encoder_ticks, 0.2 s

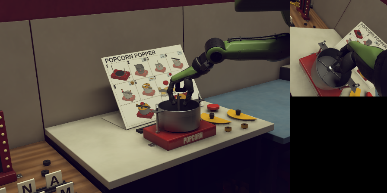R joints -31 24 123 -52 31, 340 -264 133, 10 -2 -100, 98 -20 10, 24, tips 15 27 124, 24 66 125, 7 67 125, -10 40 66. Torso joints 932. Base. Camera 43 966 528, 31 -91 -28, -95 -31 -5
1699,2322,3450,1457,2405,24,15,27,124,24,66,125,7,67,125,-10,40,66,932,0,0,2048

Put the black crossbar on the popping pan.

1698,2325,3457,1451,2408,28,15,23,124,24,70,125,7,71,125,-10,40,66,932,0,0,2048
